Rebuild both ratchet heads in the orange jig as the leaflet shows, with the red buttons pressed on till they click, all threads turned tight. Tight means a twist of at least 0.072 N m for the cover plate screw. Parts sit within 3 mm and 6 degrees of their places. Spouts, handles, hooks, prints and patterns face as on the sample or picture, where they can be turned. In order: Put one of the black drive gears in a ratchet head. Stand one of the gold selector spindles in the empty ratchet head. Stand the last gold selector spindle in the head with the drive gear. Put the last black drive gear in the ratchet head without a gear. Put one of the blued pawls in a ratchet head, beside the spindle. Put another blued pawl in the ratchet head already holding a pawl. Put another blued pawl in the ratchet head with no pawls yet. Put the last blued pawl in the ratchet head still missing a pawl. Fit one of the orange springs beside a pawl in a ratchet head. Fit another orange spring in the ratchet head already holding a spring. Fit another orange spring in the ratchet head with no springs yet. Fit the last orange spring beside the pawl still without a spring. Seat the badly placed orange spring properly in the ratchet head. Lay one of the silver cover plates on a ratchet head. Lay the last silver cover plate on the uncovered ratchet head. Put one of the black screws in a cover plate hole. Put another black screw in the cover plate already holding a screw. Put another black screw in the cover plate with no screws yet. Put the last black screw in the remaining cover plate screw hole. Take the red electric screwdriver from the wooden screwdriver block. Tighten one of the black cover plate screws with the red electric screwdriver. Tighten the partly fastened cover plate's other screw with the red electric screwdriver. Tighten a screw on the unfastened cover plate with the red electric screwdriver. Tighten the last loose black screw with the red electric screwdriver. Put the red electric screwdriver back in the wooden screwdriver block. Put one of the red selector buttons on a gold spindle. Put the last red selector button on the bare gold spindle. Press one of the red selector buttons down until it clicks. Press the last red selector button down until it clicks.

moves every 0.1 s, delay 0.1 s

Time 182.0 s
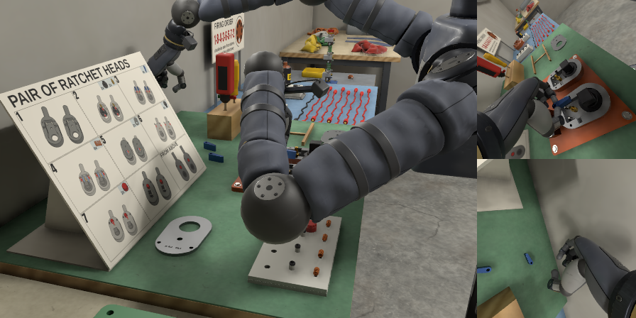C521 R454569554519591537405527481013t517527606i517567608m507543574r490540566l478539559e544499549 L521587485498600499471499404002t519466606i519443608m507455562r490457556l478458551e513568390

R500484500e500483500 L500499500e506491496
R500485500e500486500 Le505492497
R500487500e500488500 Le504493497
R500490500e500491500 Le503494498
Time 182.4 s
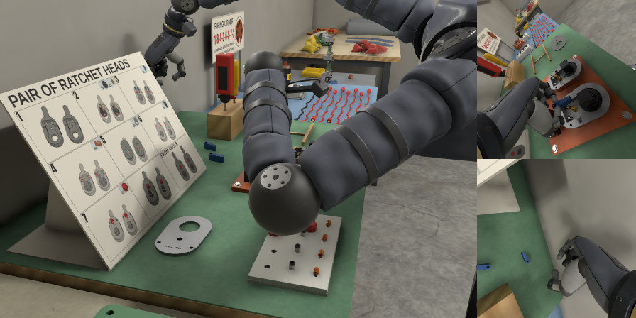C521 R454561553519591537405527481013t517527606i517567608m507543574r490540566l478539559e544493549 L521587485498600499471499404002t519466606i519443608m507455562r490457556l478458551e515565389

R500493500e500493500
R500496500
hold
hold
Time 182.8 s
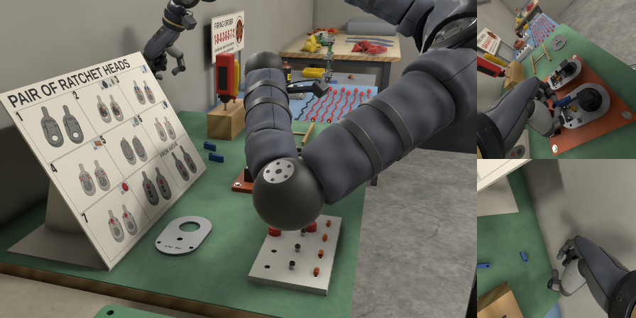C521 R454560554519591537405527482013t517527606i517567608m507543574r490540566l478539559e544491549 L521587485498600499471499404002t519466606i519443608m507455562r490457556l478458551e516564389

hold
hold
R500500498499499500500
R500501495496497501500
R500502491492495503500e504497509
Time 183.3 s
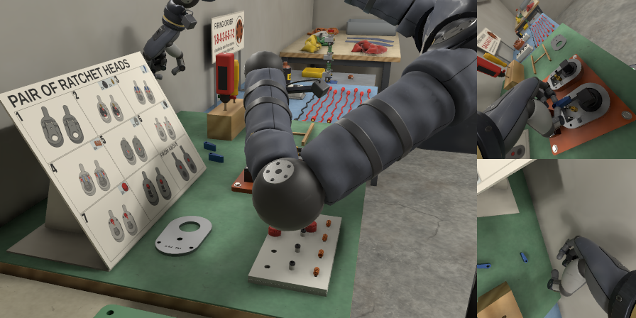C521 R454560552518592535406526479013t517527606i517567608m507543574r490540566l478539559e545491550 L521587485498600499471499404002t519466606i519443608m507455562r490457556l478458551e516564389

R499501487489493504500e505497511
R498499483487491506500e506498514
R497496479484491508500e508498518
R496491477481491511500e511498522
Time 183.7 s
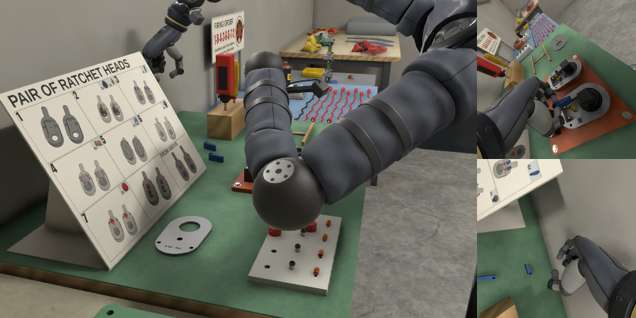C521 R452560544506598518408512464013t517527606i517567608m507543574r490540566l478539559e547490556 L521587485498600499471499404002t519466606i519443608m507455562r490457556l478458551e516564389

R496484477480491514500e513498525
R495476478479493517500e516499527
R495467481479496520500e518499529
R495459487480499522500e521500530
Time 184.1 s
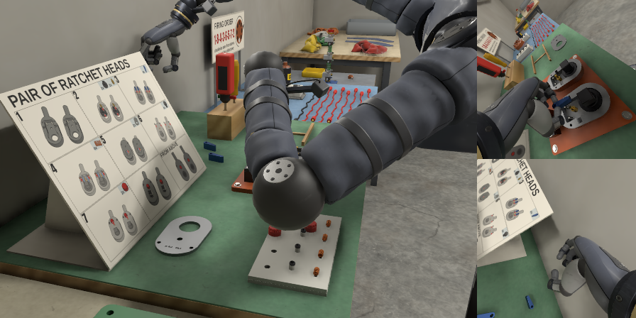C521 R449550534481597488413478456013t517527606i517567608m507543574r490540566l478539559e554489567 L521587485498600499471499404002t519466606i519443608m507455562r490457556l478458551e516564389

R496453495481503523500e523501531
R499449505482508523500e525503532
R503449516483512521500e528505533
R508452525486516517500
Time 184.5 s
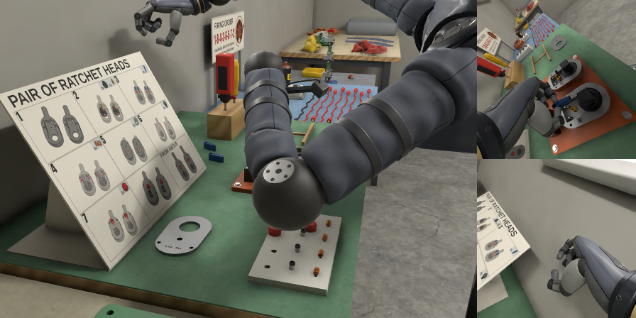C521 R447525536445577468425438479013t517527606i517567608m507543574r490540566l478539559e564490580 L521587485498600499471499404002t519466606i519443608m507455562r490457556l478458551e516564389

R513458532489519513500e531507530
R520467536491520507500e533510529
R528478538494520501500e534511527
R536488535496518495500e535511525
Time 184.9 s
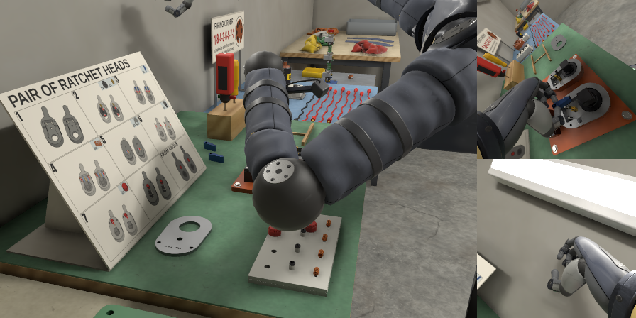C521 R455513550431569477428430506013t517527606i517567608m507543574r490540566l478539559e579493592 L521587485498600499471499404002t519466606i519443608m507455562r490457556l478458551e516564389

R543498530498515490500e535511522
R549506523501511485500e535511519
R555512515503506482500e535511516
R559516507504501480500e535514515
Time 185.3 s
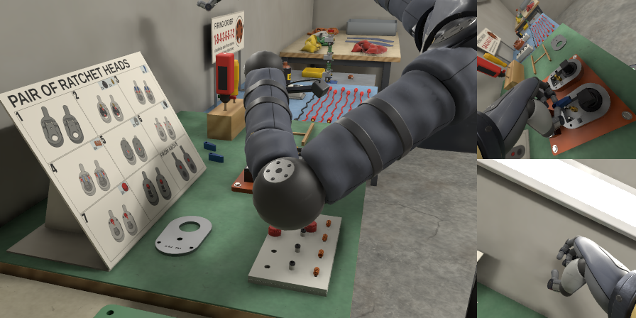C521 R476515561443581488419445519013t517527606i517567608m507543574r490540566l478539559e594499601 L521587485498600499471499404002t519466606i519443608m507455562r490457556l478458551e516564389

R562518501505497480500e533514512
R563519496506493480500e531514510
R563518493506490480500e528513507
R561517492506488481500e527513506
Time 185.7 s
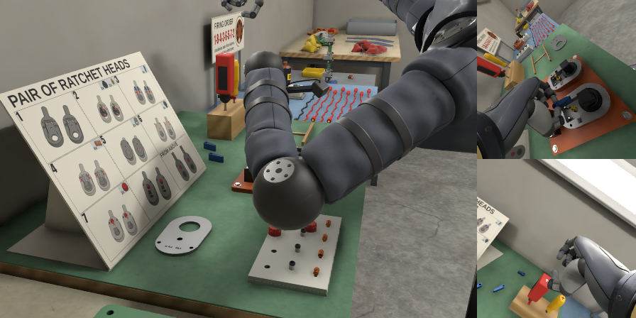C521 R505523560469595491405469508013t517527606i517567608m507543574r490540566l478539559e608505606 L521587485498600499471499404002t519466606i519443608m507455562r490457556l478458551e516564389

R557515491506487483500e523511504
R551513491506487485500e519510503
R545511492505488488500
R538509494504489490500
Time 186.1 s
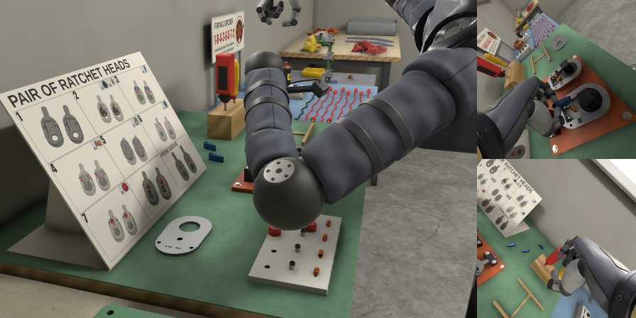C521 R531530556492600497401492486013t517527606i517567608m507543574r490540566l478539559e618510607 L521587485498600499471499404002t519466606i519443608m507455562r490457556l478458551e516564389

R529507496504491492500
R520505497503493494500
R512503498501496496500
R505501499
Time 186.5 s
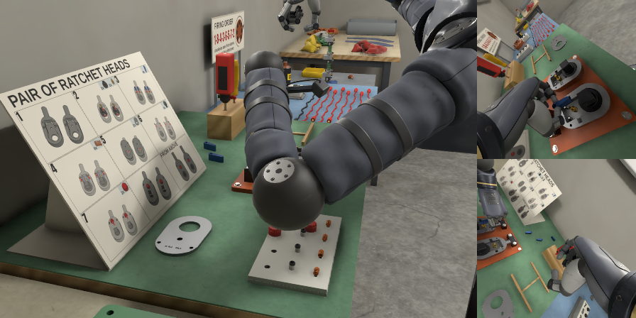C521 R539532556499600500402499478013t517527606i517567608m507543574r490540566l478539559e622513607 L521586485498600499471499404002t519466606i519443608m507455562r490457556l478458551e516564389

hold
hold
L501502500
L502506501500500499500
L503510501501500498500
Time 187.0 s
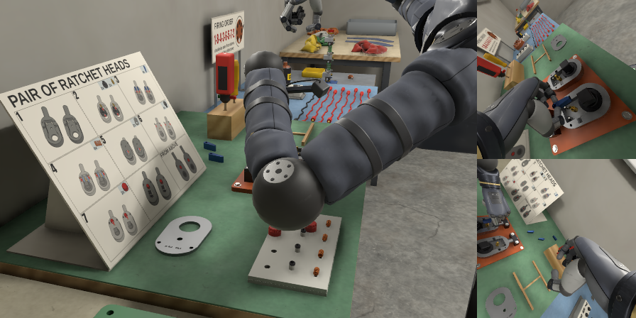C521 R539532555500600500403500478013t517527606i517567608m507543574r490540566l478539559e622513607 L521588485498600499471499404002t519466606i519443608m507455562r490457556l478458551e516564389

L503512501
L502510500
L500506500
hold
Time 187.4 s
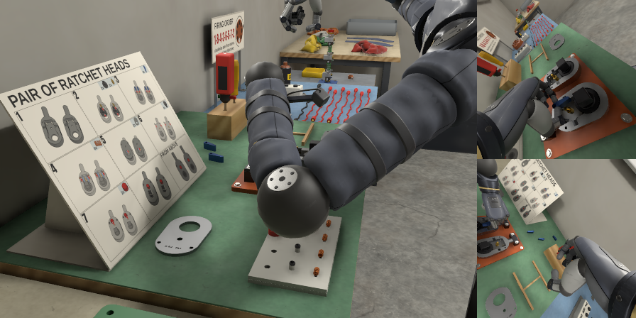C521 R539532555500600500402500478013t517527606i517567608m507543574r490540566l478539559e622513607 L522592486500600500471500404002t519466606i519443608m507455562r490457556l478458551e517566388

hold
hold
L500501500501500498500
L500502500501500497500
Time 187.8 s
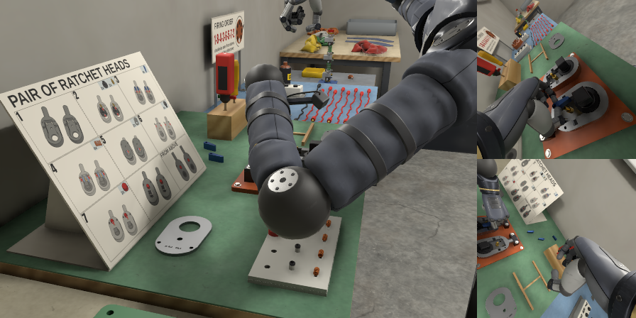C521 R539532555500600500402500478013t517527606i517567608m507543574r490540566l478539559e622513607 L522592486501600501471501404002t519466606i519443608m507455562r490457556l478458551e518567388

L499504500501500498500
L499506500501500499500
L500505500
L500503500
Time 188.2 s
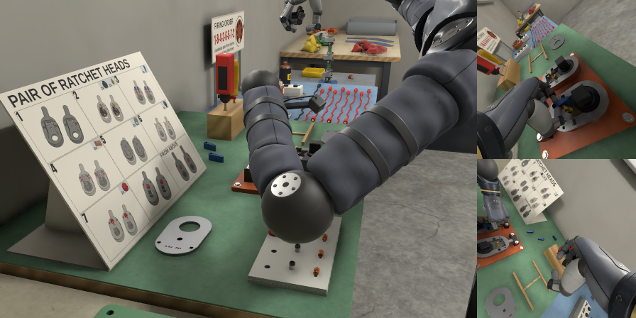C521 R539532555500600500402500478013t517527606i517567608m507543574r490540566l478539559e622513607 L522594486503600502471503404002t519466606i519443608m507455562r490457556l478458551e519568387

hold
hold
hold
R497502499501500500500 Lt500497499i500504498
R494506498502501500500 Lt499500500i500501500
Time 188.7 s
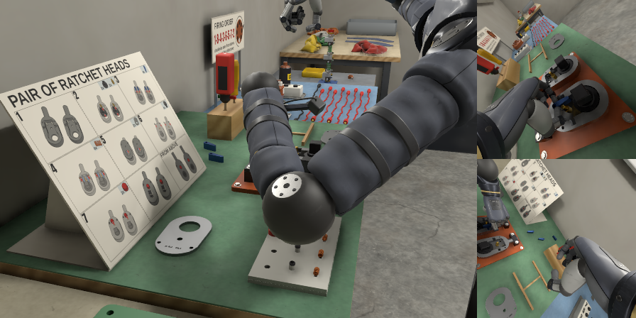C521 R538533555500600501402500478013t517527606i517567608m507543574r490540566l478539559e621512607 L522595486503600502471502404003t519466606i519443608m507455562r490457556l478458551e519568387

R485515496505503500500 Lt500502500i500498500
R476524494507505500500 Lt500503501i500497500
R470531491508506500500 Lt500504500i500497500
R466534491509506501500 Li500498500
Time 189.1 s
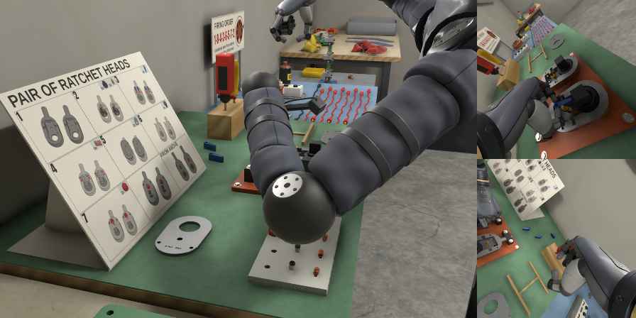C521 R528543553501599511401502485013t517527606i517567608m507543574r490540566l478539559e611509607 L522594486503600502471502404008t519470607i519440608m507455562r490457556l478458551e519568387

R463535493510506501500 L500497500t500500499i500497499m500501505r500502503l500500502
R460535495509506501500e453492489 L501495500i499498499m500502507r500502506l501502505
R458534497508506501500e452495486 L501494500t499498500m500502508r500502506l501503505
R456533499508505501500e453499484 L500494500t499496500i500504500m499500508r500501507l501502506
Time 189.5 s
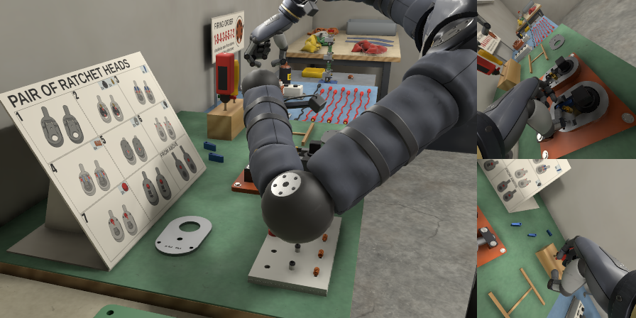C521 R510558552502597523400503494013t517527606i517567608m507543574r490540567l478539559e591506602 L522592486503600502471502404007t518469606i518438608m507457570r490460562l479460556e518567387

R455532500508505501500 Lt499495500l500501504
R454532500507505501500 Li500505500
R454531501507505501500 L500502499t500497500i500503500
R455531501507504501500e459509475 L499505500
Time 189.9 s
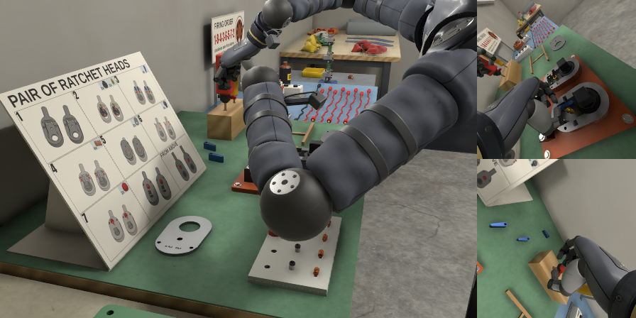C521 R493570552503595532400503501013t517527606i517567608m507543574r490540567l478539559e572509594 L522592486503600502471503404000t517465606i518442608m506457574r490460566l478461559e518567387

R455531501507504501500 L499508500t500498500
R454531501507505502500 L499506500t500502500
R454532501508505501500 L499499498t500500499i500503499m500500499r500500499
R455531501508505501500 L498491495t500499500i500501500m501500500r500499500
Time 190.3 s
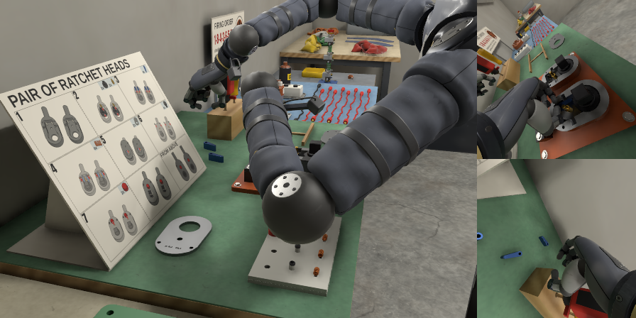C521 R471585553506590543400502509013t517527606i517567608m507543574r490540566l478539559e555515581 L521593485503600502471502404000t517464606i519444608m506457574r490460565l478461559e519567387

R456530501507504501500e469522463 L493487486t500498499i500502499
R460528501506504502500e472522462 L487486477t500498500i500499500m500500501r500500501
R473520501504503501500 L481486468t500499499i500502499m499500500r500501500
R486511501502501501500 L477486462499500501500t501496498i501504498m500500497r500500497l501500498
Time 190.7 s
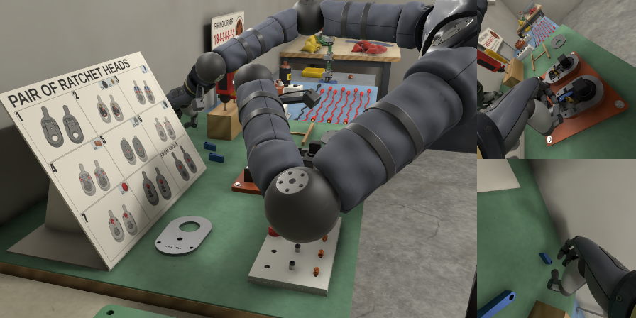C521 R458595553508587549401501513013t517527606i517567608m507543574r490540567l478539559e543524566 L516588476503600502471503404000t518462606i519444607m506457574r490460566l478461559e520563379

R495504502 L476485460t501495497i501506497r500500497
R499501501 L477484461t500501501i500498501m500500501r500500501l500500501
L476485460499500500500r500500502
L475486460499500501500
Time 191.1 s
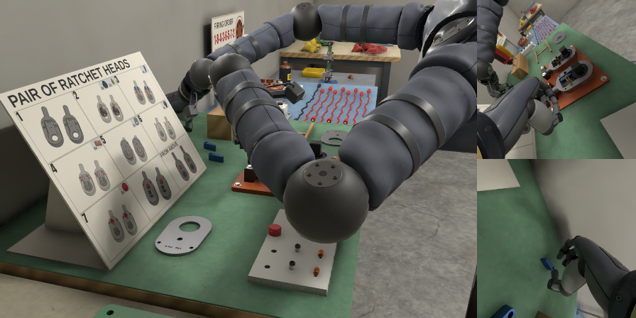C521 R457596553507587549401500513013t517527606i517567608m507543574r490540567l478539559e543526565 L504581457501600501471501404000t518462606i519444607m506457574r490460566l479461560e525555367

L477487464
L482488470
L488492480
L494496490
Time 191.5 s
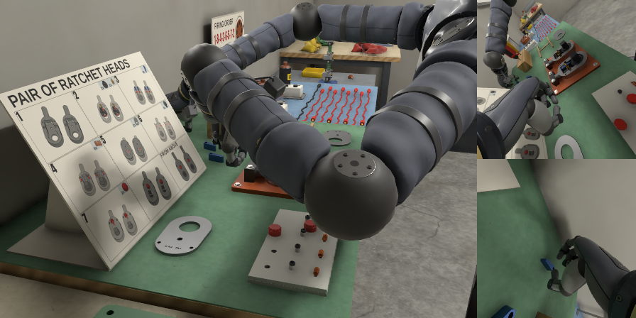C521 R456596553507587549401500513013t517527606i517567608m507543574r490540567l478539559e543526565 L498577446501600501471501404000t518462606i519444608m506457574r490460566l478461560e529550361

L498499497
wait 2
L500500500
hold
R500502502500501500500
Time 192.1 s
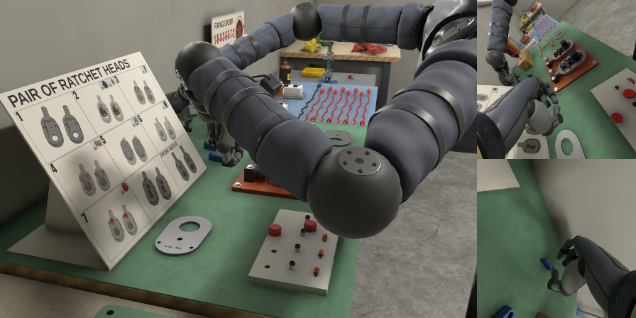C521 R456596553507587549401500514013t517527606i517567608m507543574r490540567l478539559e543526565 L497577445501600500471501404000t518462606i519444608m506457574r490460566l478461560e529550360

R500504503500502500500
R501508505
R501511506
R501510506
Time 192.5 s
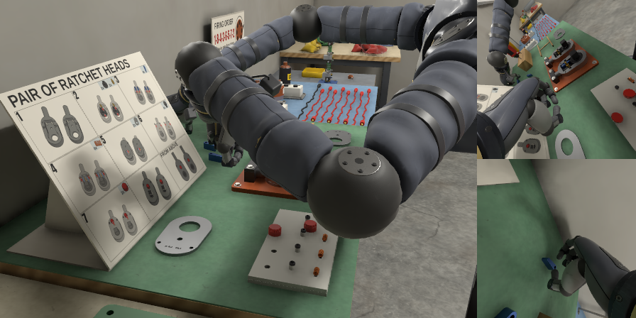C521 R457599555508587549401500515013t517527606i517567608m507543574r490540567l478539559e543528565 L497577445501600500471501404000t518462606i519444608m506457574r490460566l478461560e529550360

R501506504
hold
hold
R500500500t500504500i500496500
Rt500505500i500495500
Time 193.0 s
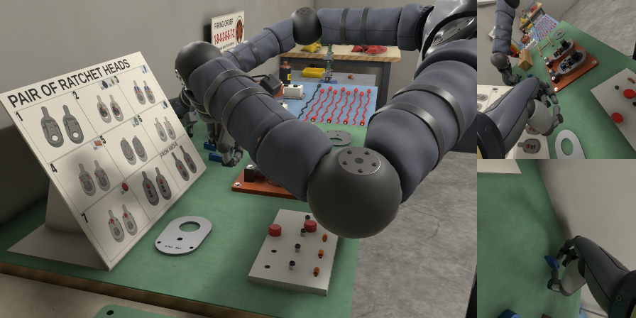C521 R457601556508587549401500515012t517527607i517566608m507543574r490540567l478539559e543528565 L497577445501600500471501404000t518462606i519444608m506457574r490460566l478461560e529550360

hold
Rt501503500i501495500
Ri501495500
Rt500502500i500495500
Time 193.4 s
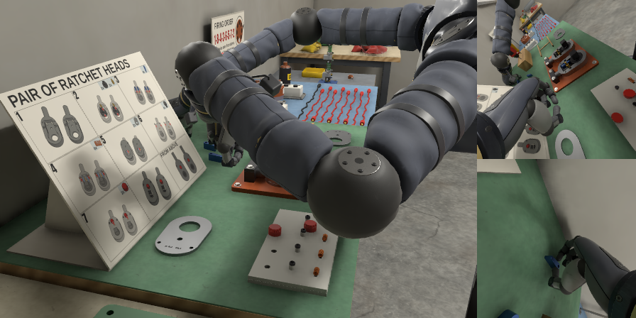C521 R457601556508587549401500515005t517532607i518560608m507543574r490540567l478539559e543529565 L497577445501600500471501404000t518462606i519444608m506457574r490460566l478461560e529550360

Rt500502500i500495500
Rt500500499i500499500
Rt501502498i501497498m500500499r500500499
Rt501505497i501495497m500500497r500500497l501500497
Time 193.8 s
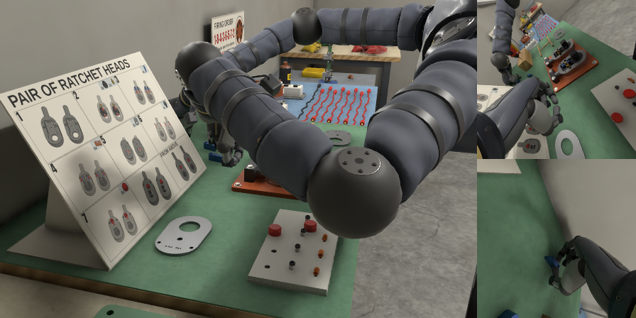C521 R457601556508587549401500515003t517532607i518557608m507543574r490540566l478539559e543529565 L497577445501600500471501404000t518462606i519444608m506457574r490460566l478461560e529550360

Rt500507497i501494496
Rt500506497m500500497r500500497
Rt500508497i501492496m500500497r500500497l501501498
R500497500t500505498i501494497m500500497r500500497l501501498
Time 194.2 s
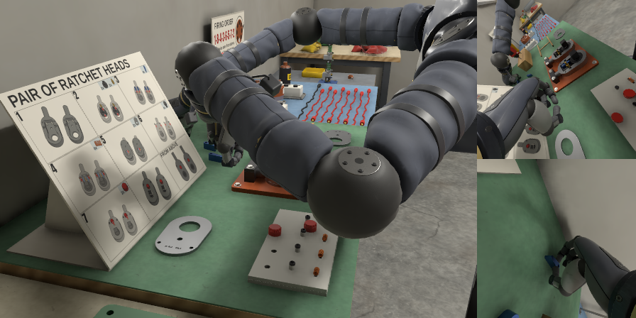C521 R457601556508587549401500515002t518534606i518557608m507543571r490540563l479539557e543529565 L497577445501600500471501404000t518462606i519444608m506457574r490460566l478461560e529550360

R500492500t500503499i501496498m500500497r500500497l500501498
R500483500m500500497r500500497l500500498
R502474499500499500500m500500497l500500498
R506465493500496500500m500501498r500501498l500501498e505476508
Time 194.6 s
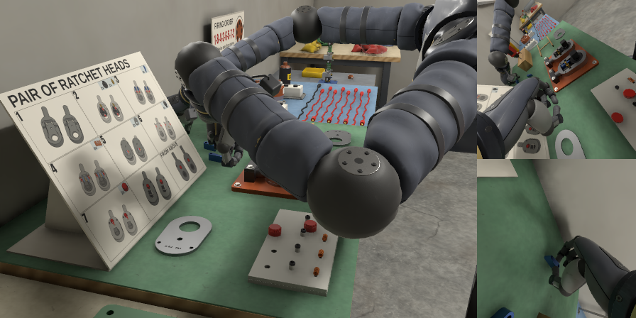C521 R457596556508587549401500515002t518534606i519557608m507543567r490540560l479540554e544525567 L497577445501600500471501404000t518462606i519444608m506457574r490460566l478461560e529550360

R512460486500493500500e507471510
R520465477500488500500
R526476470500484500500i501495497r500501499
R529488466500482499500t500504498i501494497m500500499
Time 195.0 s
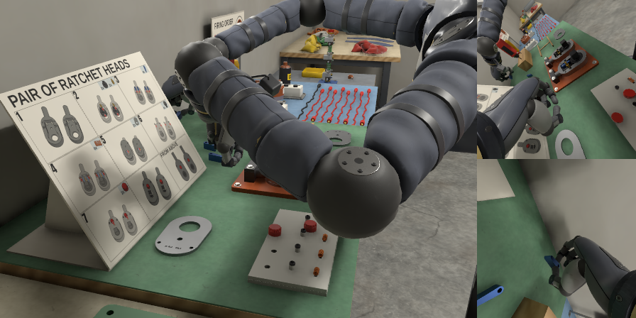C521 R464580547498587550400499498002t518534606i519557608m507544565r490541558l478541552e549514573 L497577445501600500471501404000t518462606i519444608m506457574r490460566l478461560e529550360

R530496465500482499500t500505498m500500498e510490511
R530499465500481500500t500506497i501493496r499501499l500500499e509491509
R530500464500481500500t500507497i501492496m500501499
R530500465500482499500t500506497i501493496m500501499r500501499
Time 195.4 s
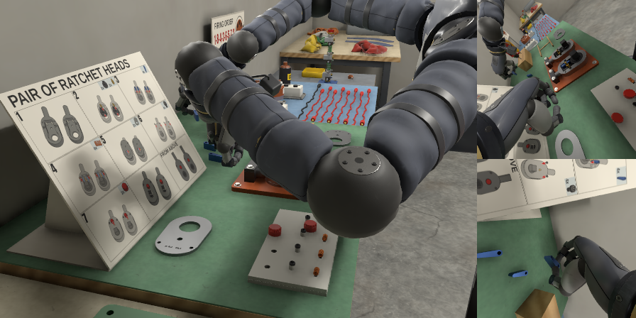C521 R475579533486586549404500473002t518534606i518557608m507544564r490542557l478541552e553511577 L497577445501600500471501404000t518462606i519444608m506457574r490460566l478461560e529550360

R530501465499482499500t501507497i502492496r500501499
R530501466499481499500t501508496i502491495
R530501466500481499500t501506497i502492496l500501500e502496501
R529500465500481500500t500504498i500495497e500495499
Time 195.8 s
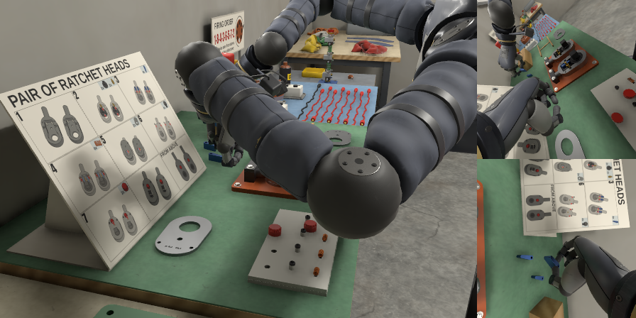C521 R489579516472586542417500445003t518534607i519557608m507545563r490543556l478541551e554510579 L497577445501600500471501404000t518462606i519444608m506457574r490460566l478461560e529550360

R530500465500481500500t500503498i500496497m500499501e499497498
R530499466500482500500r500500501l501499501e498498497
R529500466499482499500m500499502r500499501e496499494
R529500466499481499500t500503499e495498492
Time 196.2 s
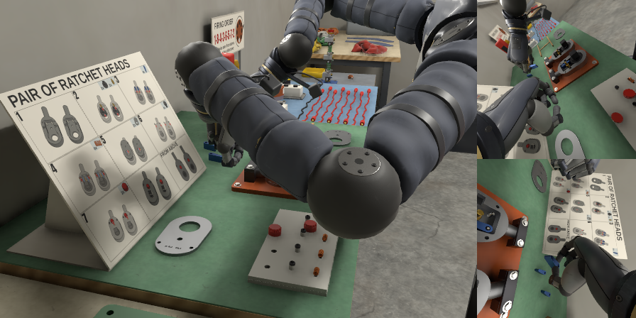C521 R500579503463586534432500426002t518534606i518557608m507544564r490543557l478542552e553509577 L497577445501600500471501404000t518462606i519444608m506457574r490460566l478461560e529550360

R529500466500481500500
R529500466500481500500
R528501467500482499500
R525506471499484499500
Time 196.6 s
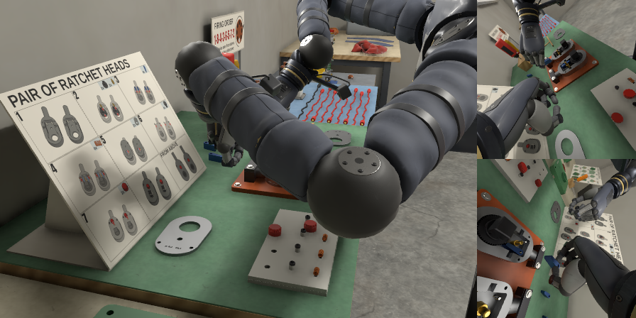C521 R512579487455586523456500410002t518534607i518557608m507544565r490542557l479541552e550509573 L497577445501600500471501404000t518462606i519444608m506457574r490460566l478461560e529550360

R520512477499487500500
R512521487500493500500e491516491
R505527495500497500500e493520495
R501523499
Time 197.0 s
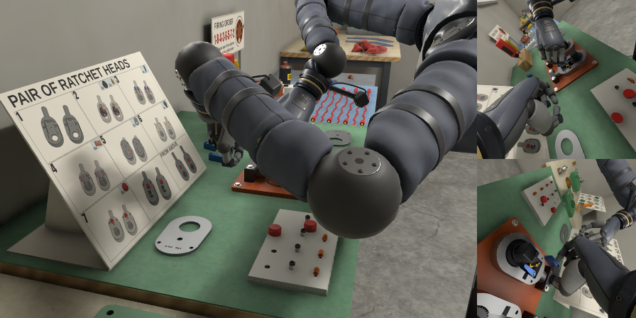C521 R519586479452587515470501405002t518534607i518557608m507544565r490542557l479541552e546515570 L497577445501600500471501404000t518462606i519444608m506457574r490460566l478461560e529549360

R500514500
R500507500
hold
hold
